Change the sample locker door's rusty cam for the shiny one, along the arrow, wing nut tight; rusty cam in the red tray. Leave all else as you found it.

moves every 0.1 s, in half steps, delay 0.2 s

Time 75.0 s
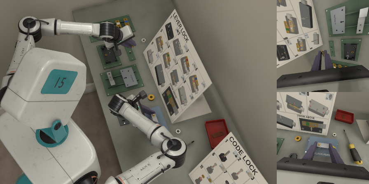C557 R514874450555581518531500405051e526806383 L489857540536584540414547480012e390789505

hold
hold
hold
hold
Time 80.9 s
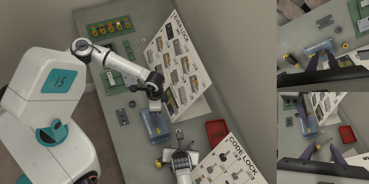C557 R538864412507582557599500488064e534792300 L512871454500600500495500600036e443793482

L518496464502474501500
L494500465498476499500
L472500470498476499500
L458500480500474500500
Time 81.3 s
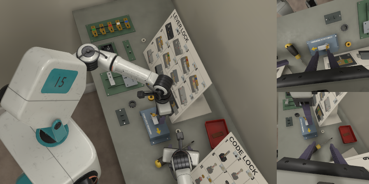C557 R538864412507582557599500488064e534792300 L519869448499600501478499597036e450793473

L451500488499474502500
L464500515500474500500
L481502533500474500500
L506502542499476502500
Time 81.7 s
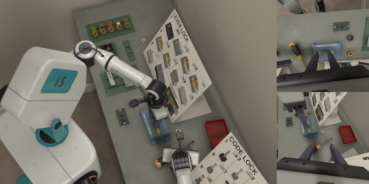C557 R538864412507582557599500488064e534792300 L512869443500600500459500591036e446792478

L529500544499476502500
L544500538500474500500
L552500531503474499500
L546502503500476500500
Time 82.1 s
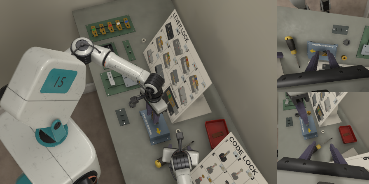C557 R537864412507582557599500488064e534792300 L512869451499600499443500582036e444792480

L535500479501476498500
L513500465501474498500
L494500458501474498500
L477500459499476497500
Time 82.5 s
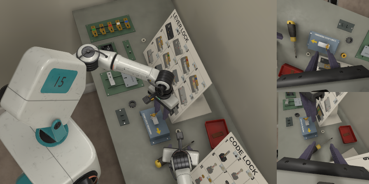C557 R537864412507582557599500488064e534792300 L521869453499600500428499569036e450793473

L467500462498476499500
L463500491499474502500
L466502516499474502500
L481502538499474502500
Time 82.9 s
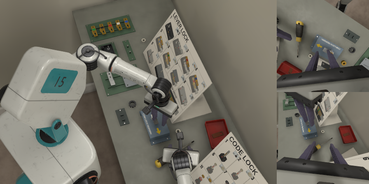C557 R538864412507582557599500488064e534792300 L517869445500600500416500554036e449792475

L500500552499476502500
L515500557500476500500
L526500555502474501500
L535502530500474500500
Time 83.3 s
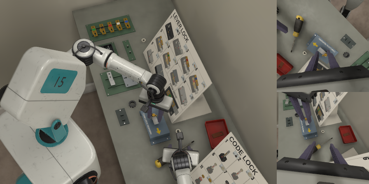C557 R537864412507582557599500488064e534792300 L514869451500600499407500538036e445792479

L538502503500476500500
L530500479501476498500
L516500460501476498500
L500500452501474498500
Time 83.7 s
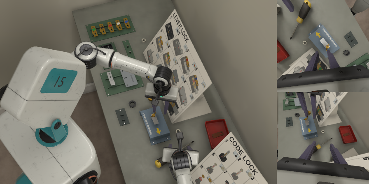C557 R537864412507582557599500488064e534792300 L520870458499600499402499519036e448793475

Re498500499 L491500451498474499500e502488497
R500500500 L474500469500476500500e489486514
L463500495500476500500
L464500522500474500500
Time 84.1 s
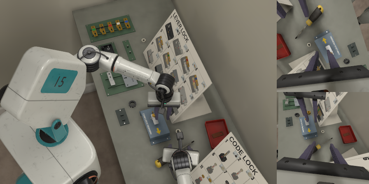C557 R538864412507582557599500488064e534792300 L521870449500600500400500499036e450792472

L472500544499474502500
L483500556499474502500
L494502561502474501500
L513502546502476501500
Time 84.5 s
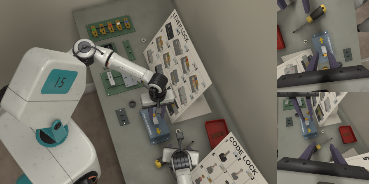C557 R538864412507582557599500488064e534792300 L515870452500600499402500480036e445791479

L529500526502476501500
L536500499502476501500
L535500475501474498500
L526500460501474498500
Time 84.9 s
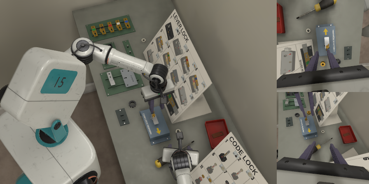C557 R537864412507582557599500488064e534792300 L516870462499600499408499462036e445791479

L517500454501476498500
L494500461500476500500
L473500476500474500500
L459500497498474499500
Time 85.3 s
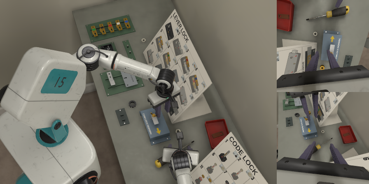C557 R538864412507582557599500488064e534792300 L522870455499600500417500445036e450792473

L454500516498478499500
L469500518500486500500
L486502510
L498500503
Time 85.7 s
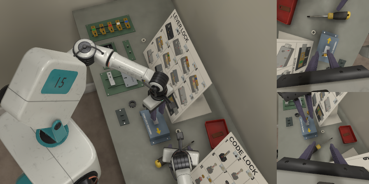C557 R538864412507582557599500488064e534792300 L515870453501600500428500430036e445790479

hold
hold
hold
L497502498500452500500
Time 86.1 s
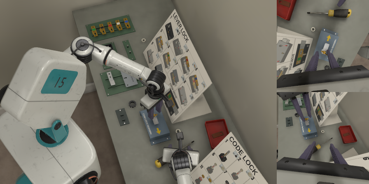C557 R538864412507582557599500488064e534792300 L513870455500600500430500429036e444790481

L494504494500406500500
L494504494500396500500
L497504498500408500464
L500504500500444500500
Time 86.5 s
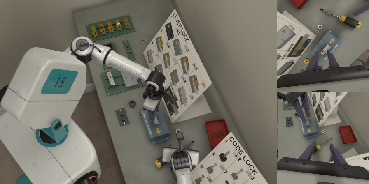C557 R538864412507582557599500488064e534792300 L513871454500600500467500406036e444790481

hold
hold
hold
hold
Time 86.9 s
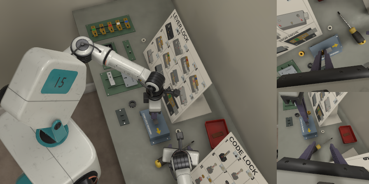C557 R538864412507582557599500488064e534792300 L512871453500600500501500400012e444790481

L499500502500508500500
L499500502500542500500
L499500502500580500500
L499500502500600500500
L499500502500602500500e504498498
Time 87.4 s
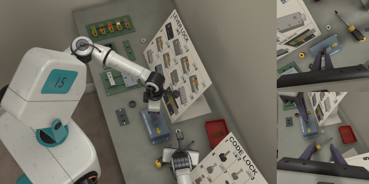C557 R538864412507582557599500488064e534792300 L512871453500600500487500401012e444790481

L499500502500602500500
L499500502500602500500
L501500503500602500500
L501500503500604500500
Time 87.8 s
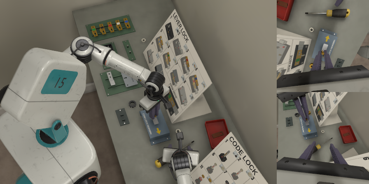C557 R538864412507582557599500488064e534792300 L512871453500600500422500437012e443790481

L501500503500604500500
L501500503500602500500
L501500503500602500500
L501500503500602500500
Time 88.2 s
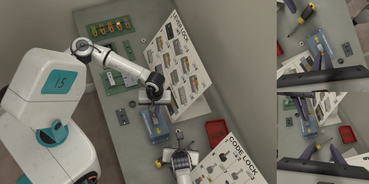C557 R537864412507582557599500488064e534792300 L512871453500600500401500510012e443792481

L502500501500604500500
L500500500500604500500
L500500500501604498500
L500500500501598498500
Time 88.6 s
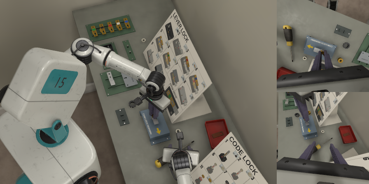C557 R538864412507582557599500488064e534792300 L512871454500600499435500576011e443793481

L499500502502562501500
L499500502502526501500
hold
hold
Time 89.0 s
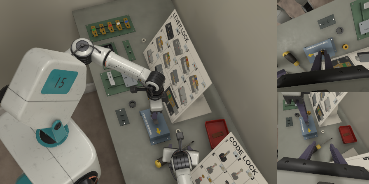C557 R538864412507582557599500488064e534792300 L512871454500600499492501600011e443794481

L499500502502504501530
hold
hold
hold
hold
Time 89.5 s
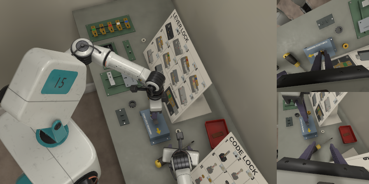C557 R538864412507582557599500488064e534792300 L512871454500600499494501600013e443794481

hold
L501498498
L500490500
L499480502501500498500
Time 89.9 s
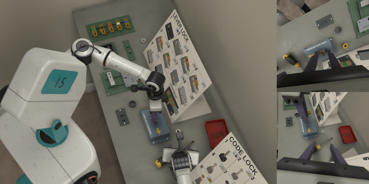C557 R538864412507582557599500488064e534792300 L512871454500600500495500600041e443793481

L497462515504500493500
L495446534508500484508
L489442569516500468500
L482448598523500453500e390462575
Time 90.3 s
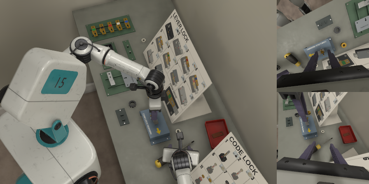C557 R538864412507582557599500488064e534792300 L512867455502600501496499600041e442791483

L478460612526500448500e374474571
L479468607525500450500
L484480580519500462500
L490490548512500477500
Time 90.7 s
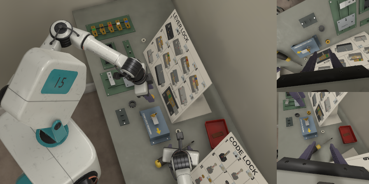C557 R537864412507582557599500488064e534792300 L509855474533593517493485599049e420783497

L496498521505500489500
L498500506
hold
hold
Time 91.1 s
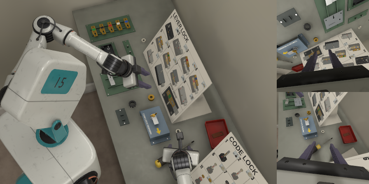C557 R538864412507582557599500488064e534792300 L507852487551582525489477597049e406785503

hold
hold
hold
hold
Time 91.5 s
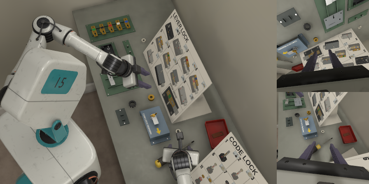C557 R538864412507582557599500488064e534792300 L507852487551582525489477597049e405785503

hold
hold
hold
hold
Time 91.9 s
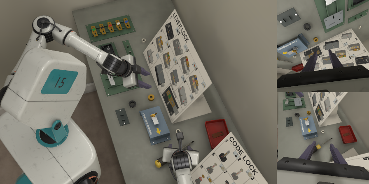C557 R538864412507582557599500488064e534792300 L507852487551582525489477597049e406785503

done
